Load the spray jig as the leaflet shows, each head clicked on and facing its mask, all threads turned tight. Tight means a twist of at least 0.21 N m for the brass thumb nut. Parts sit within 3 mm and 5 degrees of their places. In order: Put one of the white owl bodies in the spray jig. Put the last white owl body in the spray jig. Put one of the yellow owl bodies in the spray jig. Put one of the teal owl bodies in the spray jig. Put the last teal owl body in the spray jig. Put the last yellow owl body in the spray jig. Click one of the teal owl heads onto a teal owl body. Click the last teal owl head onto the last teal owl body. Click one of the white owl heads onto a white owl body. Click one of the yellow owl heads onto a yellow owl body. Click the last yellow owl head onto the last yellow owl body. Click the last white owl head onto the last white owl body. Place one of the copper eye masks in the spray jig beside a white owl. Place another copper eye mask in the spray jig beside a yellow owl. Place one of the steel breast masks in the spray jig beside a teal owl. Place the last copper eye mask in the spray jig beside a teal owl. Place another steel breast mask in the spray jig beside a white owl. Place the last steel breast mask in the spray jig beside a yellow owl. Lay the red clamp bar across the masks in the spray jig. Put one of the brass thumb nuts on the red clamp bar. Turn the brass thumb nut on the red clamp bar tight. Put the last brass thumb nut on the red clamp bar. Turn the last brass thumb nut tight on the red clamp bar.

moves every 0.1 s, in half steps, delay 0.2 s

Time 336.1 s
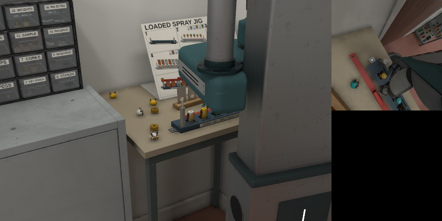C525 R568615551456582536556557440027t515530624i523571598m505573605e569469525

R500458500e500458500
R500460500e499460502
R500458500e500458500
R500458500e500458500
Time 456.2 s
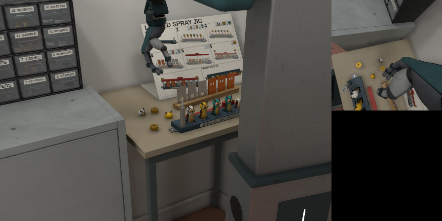C525 R495593539551580469431560541034t515522625i524571626m507571626e508449524

B500500524
R498500499 B500500531
B500500538
B500500544
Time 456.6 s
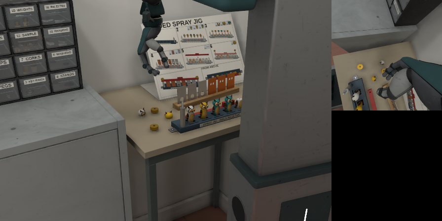C525 R491593536553580472430560539034t515522625i524571626m507571626e505449522

B500500549
R501500498 B500500555
R501500498500498500500 B500500560
B500500566
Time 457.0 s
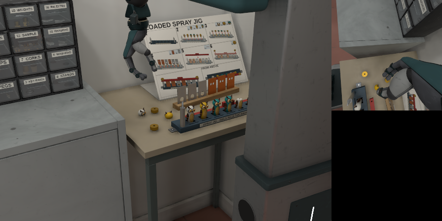C525 R480593525556580479425560528034t515522625i524571626m507571626e493450512

B500500570
R498498499 B500500575
B500500578
B500500581
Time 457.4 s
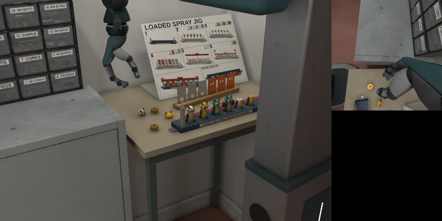C525 R466593507559580491421560512034t515522625i524571626m507571626e482449497

B500500583
B500500585
B500500587
B500500589
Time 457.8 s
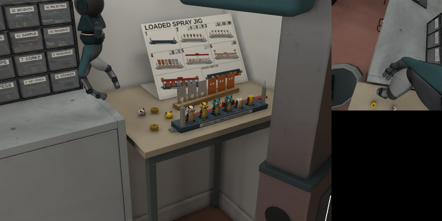C525 R455592483560580505420560494034t515522625i524571626m507571626e473449476

B500500590
B500500589
B500500588
B500500586
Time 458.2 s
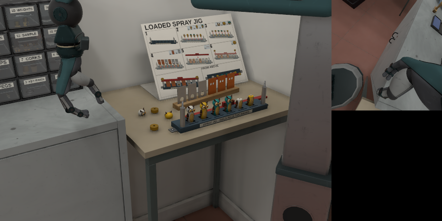C525 R450593455556580520424560473034t515522625i524571626m507571626e469449452

B500500585
B500500583
B500500580
B500500576
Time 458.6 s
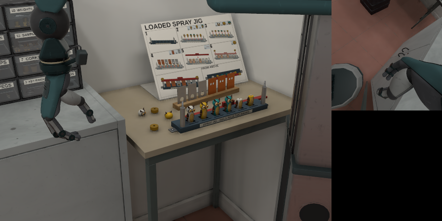C525 R451593427550580533433560455034t515522625i524571626m507571626e471449429

B500500573
B500500568
B500500563
B500500558
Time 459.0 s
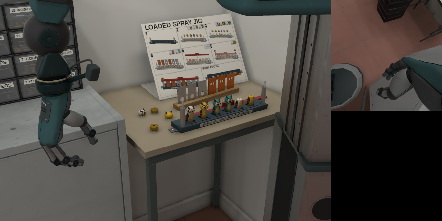C525 R459592403541580543445560442034t515522625i524571626m507571626e477449411

R499500502 B500500552
B500500547
B500500540
B500500534
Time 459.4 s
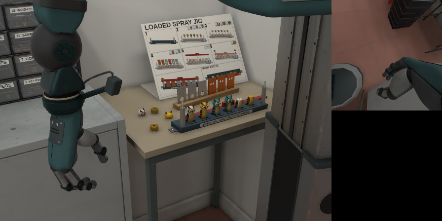C525 R467593387534580549455560434034t515522625i524571626m507571626e483449398

R499500502 B500500527
B500500520
B500500513
R499500502500502500500 B500500506
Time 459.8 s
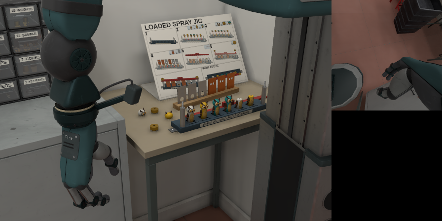C525 R473593379529580552461560430034t515522625i524571626m507571626e488449392

B493500507
B478500515
B463499527
B454499535
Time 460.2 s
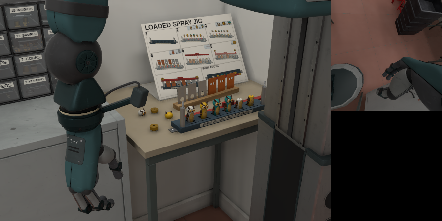C525 R476593377528580553462560429034t515522625i524571626m507571626e493449391

B454499535
R498500499 B462499528
B478500517
R494502499 B493500503
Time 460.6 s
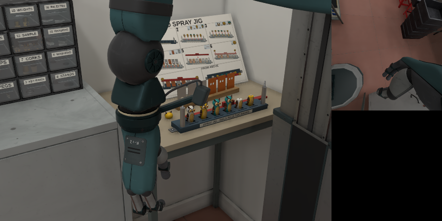C525 R501592376523580555469560426034t515522625i524571626m507571626e515449391

B500500493
B501500486
B500500480
B500500473
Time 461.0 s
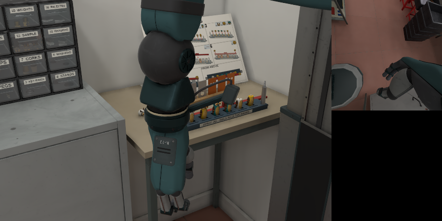C525 R504593377522580555470560426034t515522625i524571626m507571626e516449392

B500500467
R497502501 B500500462
B500500456
B500500451
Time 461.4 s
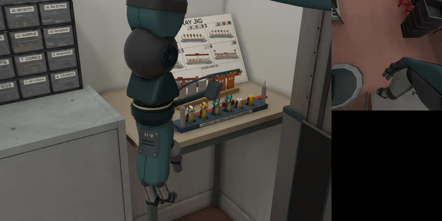C525 R498593384527580553464560428034t515522625i524571626m507571626e511449398

B500500445
B500500440
B500500435
R499500502 B500500431
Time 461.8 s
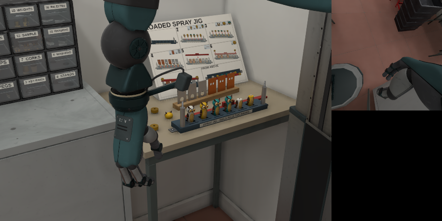C525 R489593397534580549454560435034t515522625i524571626m507571626e503449410

B500500427
B500500423
B500500421
B500500418
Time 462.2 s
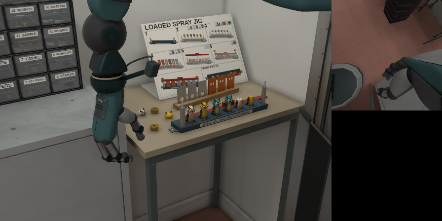C525 R478593418543580541441560445034t515522625i524571626m507571626e495450428

B500500416
B500500413
B500500411
B500500411
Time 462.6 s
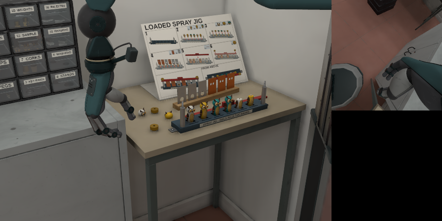C525 R472593440551580531431560459034t515522625i524571626m507571626e491450445

B500500411
B501500410
B500500411
B500500412
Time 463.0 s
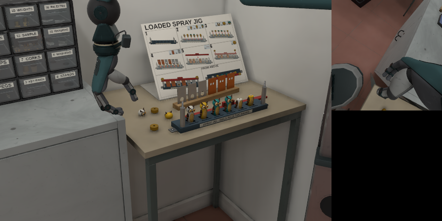C525 R472593473558580515422560480034t515522625i524571626m507571626e492450475

B500500414
R502498501 B500500415
B500500417
B500500420
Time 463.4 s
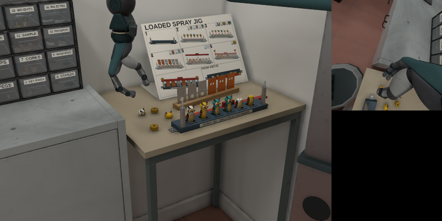C525 R480593500560580500420560500034t515522625i524571626m507571626e499449497

B500500424
B500500428
B500500432
B500500436
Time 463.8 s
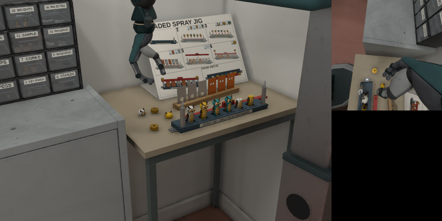C525 R493593523558580487422560518034t515522625i524571626m507571626e510449515

R498500499 B500500441
B500500446
B500500452
R501500498 B500500457
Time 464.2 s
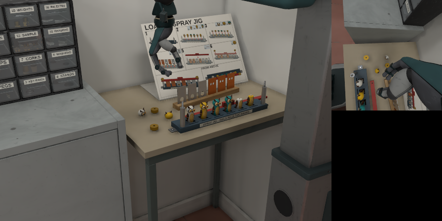C525 R506593538555580476427560532034t515522625i524571626m507571626e521449527

B500500464
B500500469
B500500476
R498500499 B500500482
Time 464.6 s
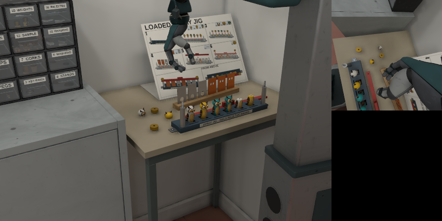C525 R516593547552580470431560541034t515522625i524571626m507571626e530449533

B500500489
B500500494
hold
hold
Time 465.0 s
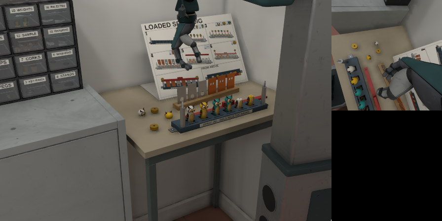C525 R520593550550580468433560544034t515522625i524571626m507571626e532449535

hold
R492512492500488500500
R481526483500474500500
R468544473500454500500
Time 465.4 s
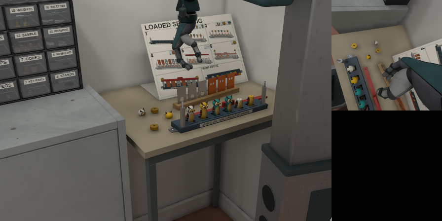C525 R520593550550580468433560544034t515522625i524571626m507571626e532450535

R459558464500438500500
R453568457500428500500
R452572455500426500500
R454568456500428500500
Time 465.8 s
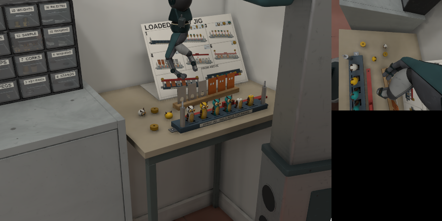C525 R513603544559580488422560517034t515522625i524571626m507571626e522461531

R459562460500434500500
R469548471500450500500
R480534480502466501500
R491516491501482503500
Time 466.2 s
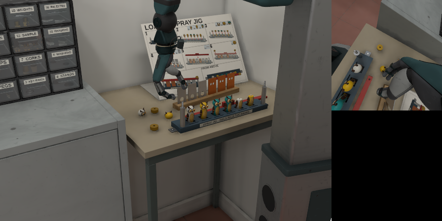C525 R504617537558580517424561477034t515522625i524571626m507571626e513473523

hold
R500500500500500500500
hold
hold
